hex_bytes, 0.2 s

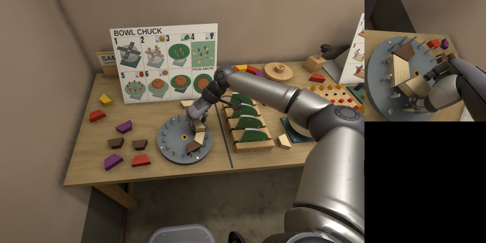R 53 527 362, 1 100 1, -88 1 -48, 17, tips 14 17 104, 13 56 105, 6 38 53, -8 37 47. Base. Head -6 54. Camera 1445, 0 81 58, 100 0 0

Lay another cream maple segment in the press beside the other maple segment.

80C7FD8AD800800800F9C800800800800800800800800800800800800800800800800800
